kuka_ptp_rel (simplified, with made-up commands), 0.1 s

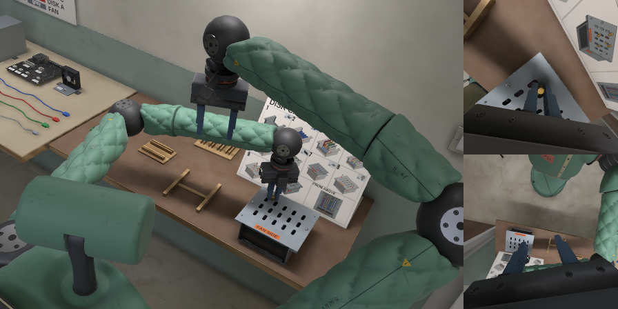R joints 150 31 -96 111 -33 95 -128, 430 -4 482, 0 0 -100, -47 88 0, 54. L joints 94 23 -83 99 94 -98 -60, 741 -57 97, 0 0 -100, 68 -73 0, 13. Torso joints 502. Base. Camera -243 -410 1034, 70 37 -61, 55 -82 13

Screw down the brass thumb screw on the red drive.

L: PTP_REL {A1 -0.15, A2 -0.03, A3 0.20, A4 -0.05, A5 -0.09, A6 -0.16, A7 -12.03}
L: GRIP(0.0)
